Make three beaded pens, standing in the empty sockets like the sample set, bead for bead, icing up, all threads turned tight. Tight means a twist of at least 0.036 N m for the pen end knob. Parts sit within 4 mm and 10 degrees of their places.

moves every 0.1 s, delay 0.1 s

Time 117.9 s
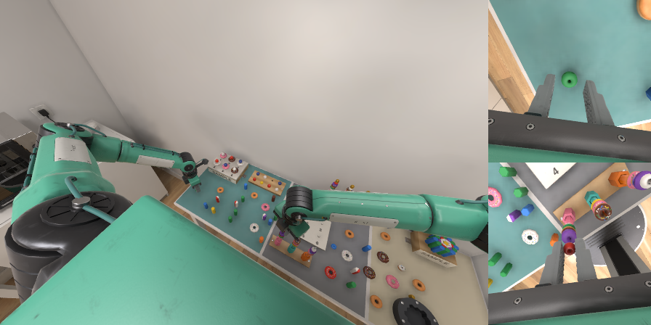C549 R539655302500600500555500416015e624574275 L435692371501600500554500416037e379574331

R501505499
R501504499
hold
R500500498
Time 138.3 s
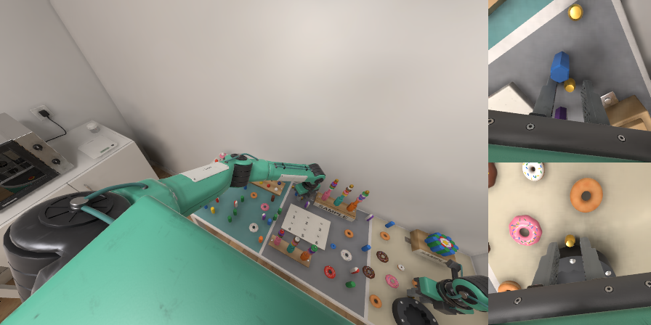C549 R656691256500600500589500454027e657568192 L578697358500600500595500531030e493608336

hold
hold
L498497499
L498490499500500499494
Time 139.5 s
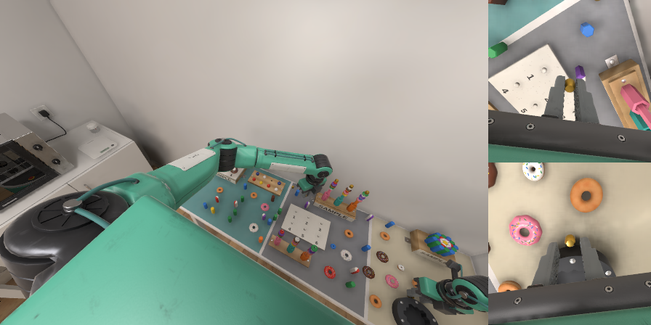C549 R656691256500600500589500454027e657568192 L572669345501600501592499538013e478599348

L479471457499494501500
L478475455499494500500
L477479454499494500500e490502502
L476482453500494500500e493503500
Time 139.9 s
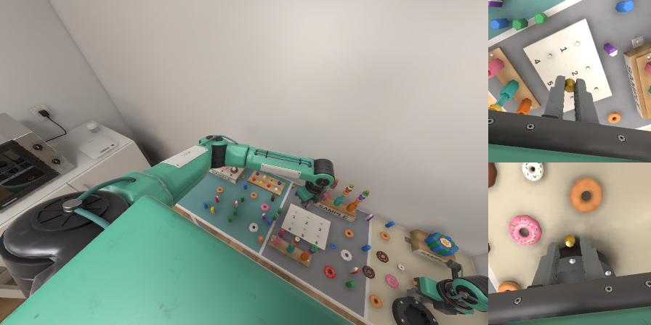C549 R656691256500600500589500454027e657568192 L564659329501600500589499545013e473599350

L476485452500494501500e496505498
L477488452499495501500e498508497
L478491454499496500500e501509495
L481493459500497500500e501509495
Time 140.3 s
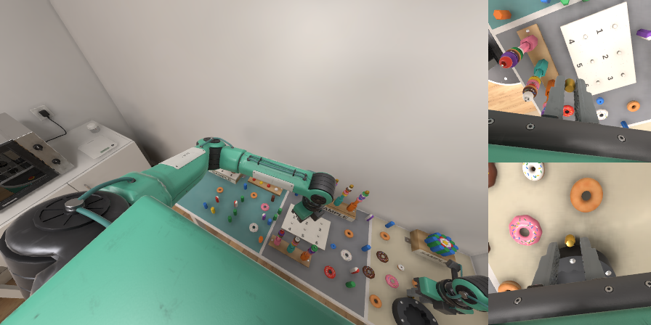C549 R656691256500600500589500454027e657568192 L555653310500600500585500552013e471601350

L484496467500498500500e503508495
L488500477e502507496
L492501486e501505497
L495500493e501502498
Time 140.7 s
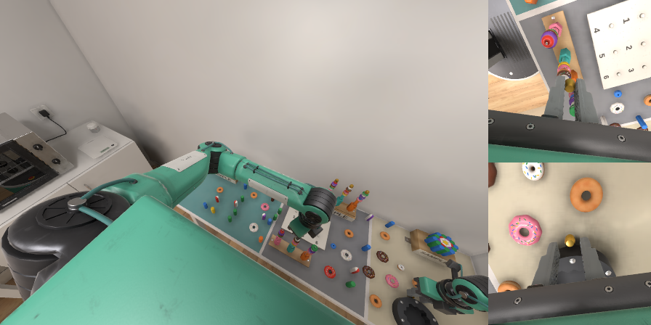C549 R656691256500600500589500454027e657569192 L550652298501600500584499554013e471604348

Le501501499
hold
L499500500
hold
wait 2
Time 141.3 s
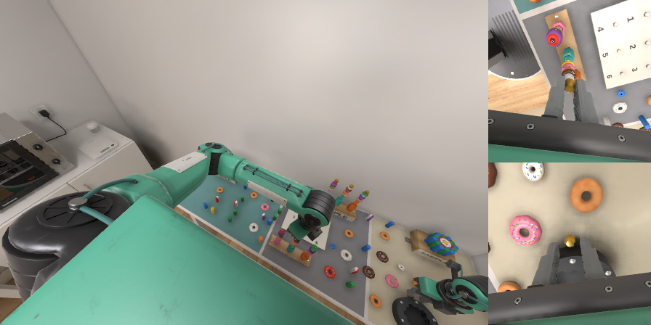C549 R656691256500600500589500454027e657569192 L549653297500600500584500554013e471605347

hold
L499500500
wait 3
L499500498
L500501497
L500503496
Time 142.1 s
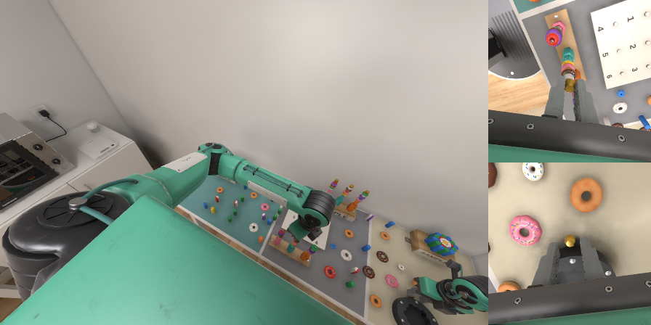C549 R656691256500600500589500454027e657569192 L549653296500600500584500554013e471605347

L500504496
L500505497
L499505499
L498505500
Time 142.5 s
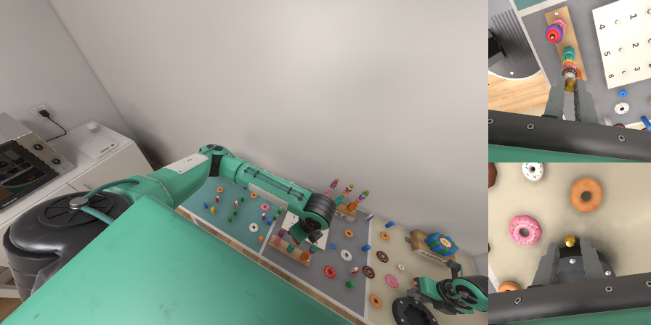C549 R656691256500600500589500454027e657569192 L550656295500600500584500554013e472607346

L498505500
hold
L499499500
hold
hold
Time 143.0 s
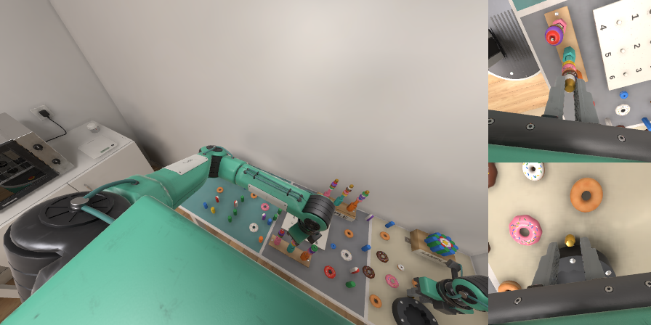C549 R656691256500600500589500454027e657569192 L550657296500600500584500554013e471607346

hold
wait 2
L499499499500502500500
L499500498500512500500
L499500498500524501500
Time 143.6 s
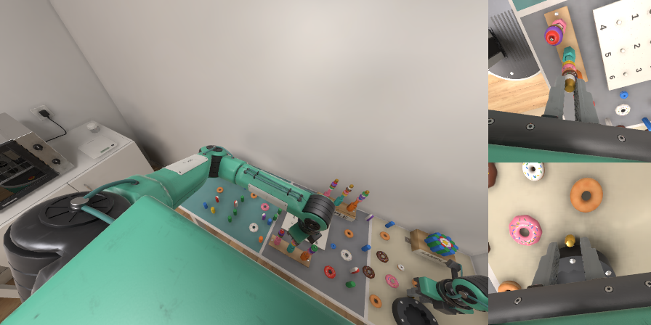C549 R656691256500600500589500454027e657568192 L550657295500600500585500553013e472607346

L499500499500540501500
L499500499500552501500e508478510
L498500499500558500500
L498500499500559500500
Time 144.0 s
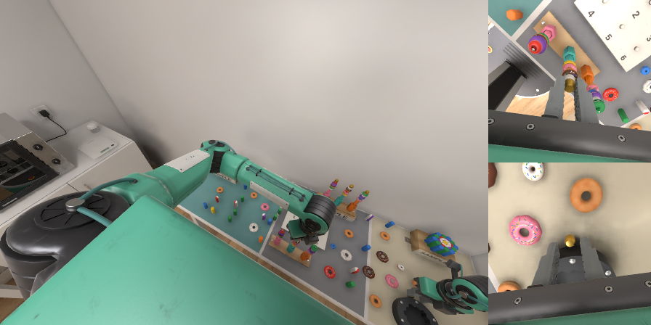C549 R656691256500600500589500454027e657569192 L550657295500600500600500504013e474601349

L498500500500559500500e508476508
L499500500500559501500
L499500500501559501500
L499500499501559500500e509478505
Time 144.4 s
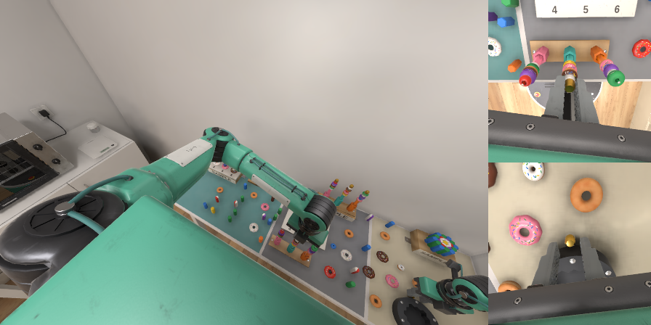C549 R656691256500600500589500454027e657568192 L550657295500600500569500428013e477591352

L499500499500560500500
L498500499500560500500
L498500499500559500500
L499500499501559500500e509479502
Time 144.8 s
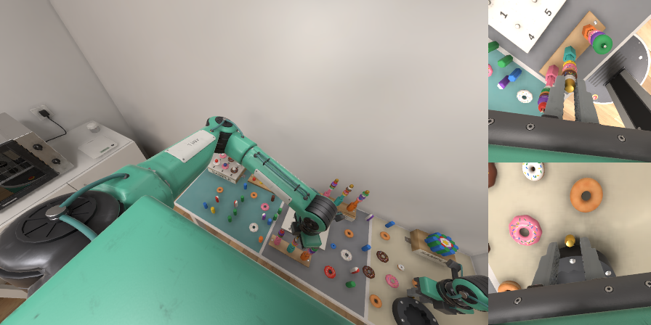C549 R656691256500600500589500454027e657568192 L550657295500600500491500400013e480582354

L499500499501560501500
L499500500501559501500
L499500500500559500500
L499500500500560500500e508482500
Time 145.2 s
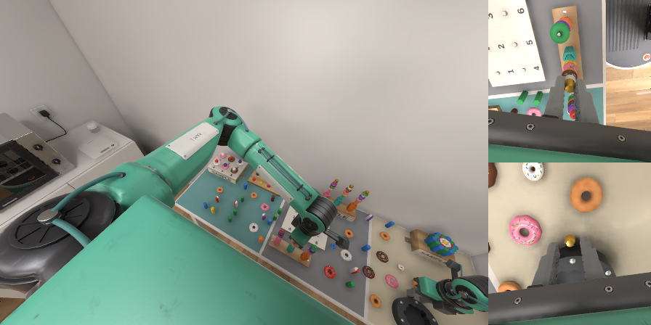C549 R656691256500600500589500454027e657569192 L550657295500600500414500449013e484573355

L498500499500559500500
L499500499501559500500
L499500499500559500500
L499500499500559500500e508484498
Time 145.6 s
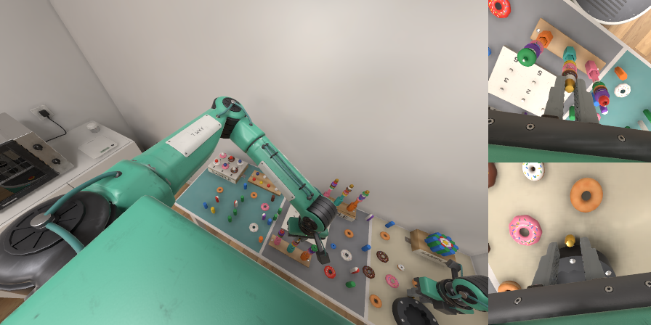C549 R656691256500600500589500454027e657568192 L550657295500600500402500521013e487567355

L499500500500559500500
L498500500500559500500
L498500499500560500500
L499500499500560500500e508485497
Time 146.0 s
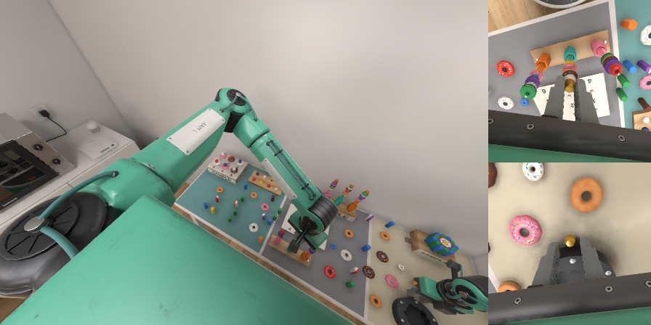C549 R656691256500600500589500454027e657569192 L550657295500600500451500587013e490561354

L499500499501559500500
L499500499500557500500
L499500499500546500500
L499500500500531500512
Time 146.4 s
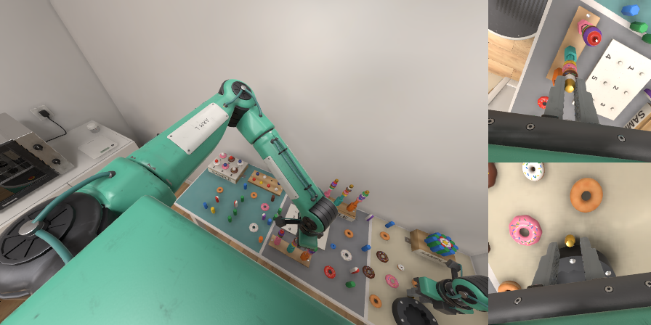C549 R656691256500600500589500454027e657569192 L550657295500600500541500591013e494554352

L498500500500516500500
hold
hold
L499498499500497499500
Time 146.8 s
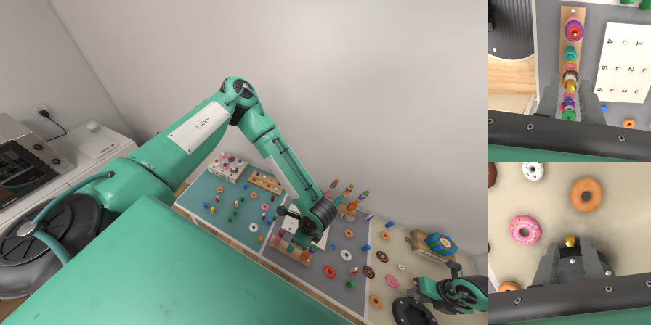C549 R656691256500600500589500454027e657569192 L550657295499600500558500581025e494553352

L499499499500487499500
L499499500500475500500e498505501
L499499500500459500500
L499499500500447500500e494511503
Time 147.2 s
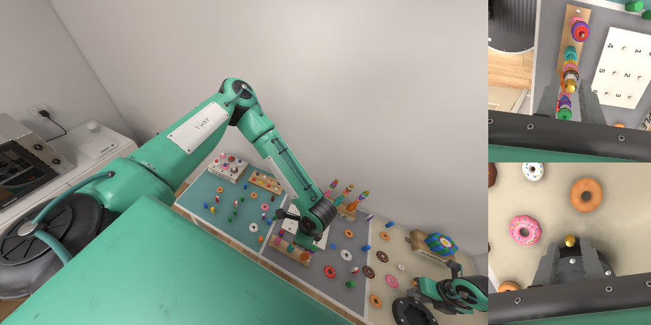C549 R656691256500600500589500454027e657568192 L550657295500600500536500593025e493555352

L498500499499442499500
L498500500500440499500e493514503
L498500500500440500500
L499499500500440500500
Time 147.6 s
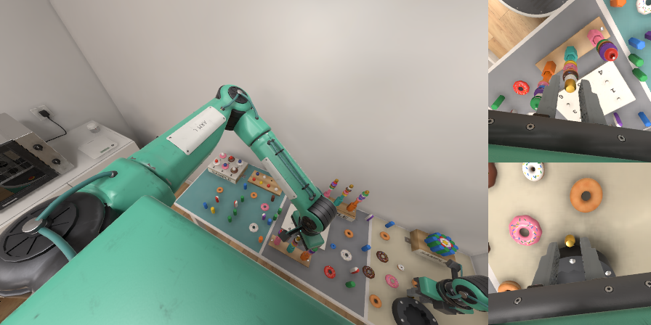C549 R656691256500600500589500454027e657568192 L550657295500600500465500594025e490560354

L499499499500440499500e495514501
L499499499500440499500
L499499500500439500500
L498500500499439500500
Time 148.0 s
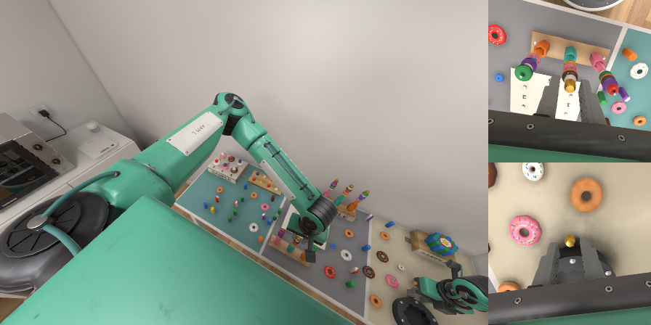C549 R656691256500600500589500454027e657568192 L550657295500600500406500535025e488565354

L498500500499440499500e493516500
L499499500500440499500
L499499500500440500500
L498500499500440500500
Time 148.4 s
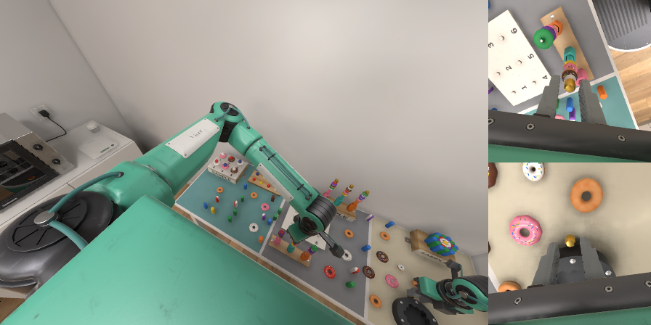C549 R656691256500600500589500454027e657569192 L550657295501600500413500451025e484573355

L498500500500440500500
L499499500500440499500e493519498
L499499500500439499500
L499499499499440499500
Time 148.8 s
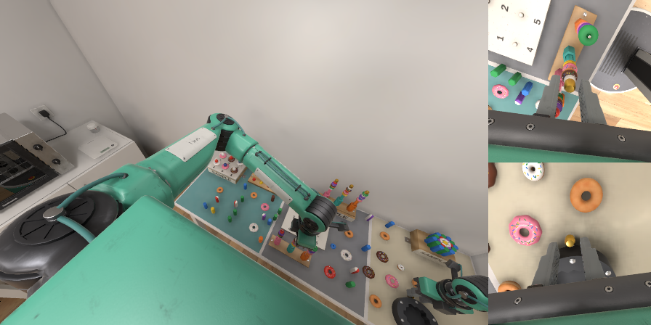C549 R656691256500600500589500454027e657569192 L550657295500600500480500402025e481581354

L498500499499440500500e492520496
L498500500500439500500
L499499500500439500500
L499500500500439499500e493523493
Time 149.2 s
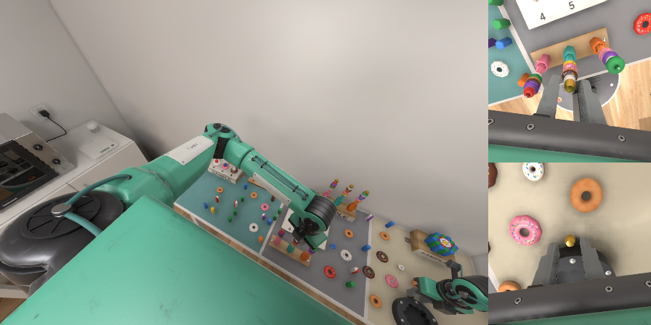C549 R656691256500600500589500454027e657569192 L550657295500600500561500421025e478590352

L498500500500440499500
L498499500500440499500
L498499499500440499500e493523490
L499499499500442500500
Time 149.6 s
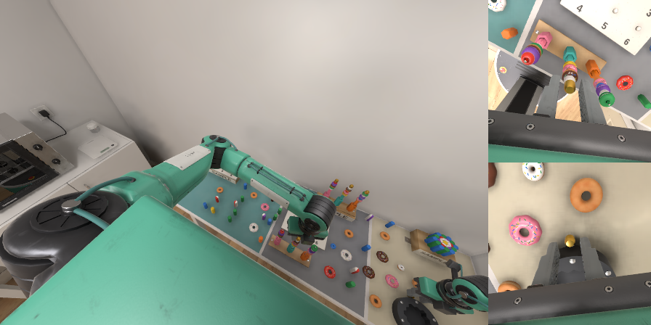C549 R656691256500600500589500454027e657568192 L550657295500600500600500496025e474600349

L499500500500454500500
L499500500500469499483
L499499500500484499500
hold
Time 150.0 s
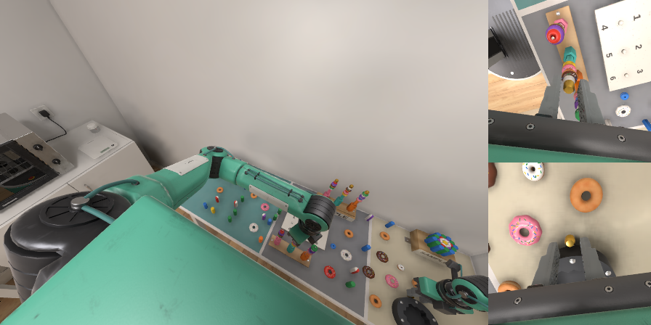C549 R656691256500600500589500454027e657569192 L550657295500600500579500561013e471609345

hold
hold
hold
hold
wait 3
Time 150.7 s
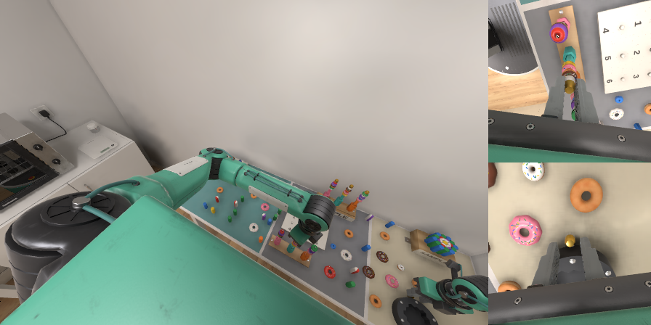C549 R656691256500600500589500454027e657569192 L550657295500600500578500562013e471609345

L498499499500512500500e503492505
L499499499500526500500
L499499499500542500500
L499499499500552500500e507477510
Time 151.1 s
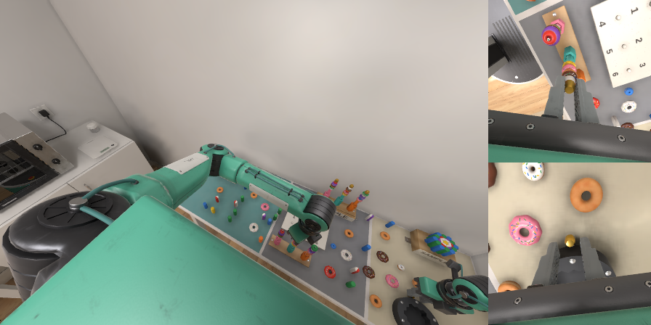C549 R656691256500600500589500454027e657568192 L550657295500600500591500541013e472606346

L498499499500559500500
L498499499500560500500
L499499499500560500500e509476508
L499499500500561500500
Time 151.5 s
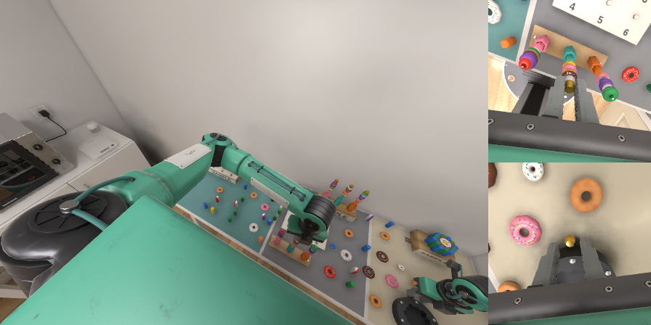C549 R656691256500600500589500454027e657568192 L550657295500600500592500461013e475597350

L499499500500561500500
L498499499501557500500e509478505
L498499499501544500500
L499499500500530500500
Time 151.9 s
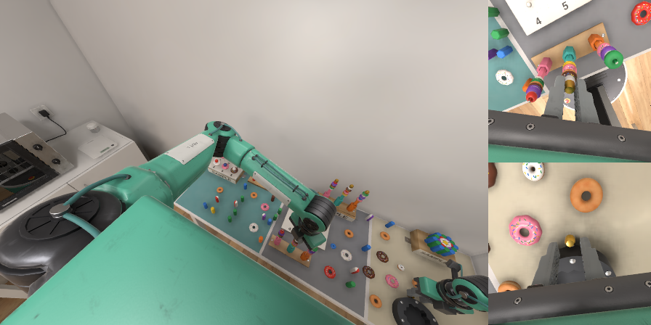C549 R656691256500600500589500454027e657568192 L550657295500600500533500406013e478587353

L499499500500522500500
L499499499500520500500
L499499499500520500500
L499499499500522500500
